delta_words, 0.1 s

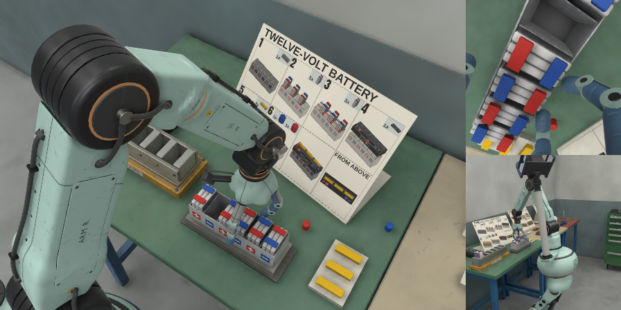R 45 841 471, 0 100 -2, 56 2 83, 77, tips 0 -83 145, 27 15 148, -23 13 147. Base. Camera 938, 0 80 59, 100 -1 0

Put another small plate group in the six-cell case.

R down 2 away 1 tipaway 0 open 3t500499500i500506501m501500500 B500500500
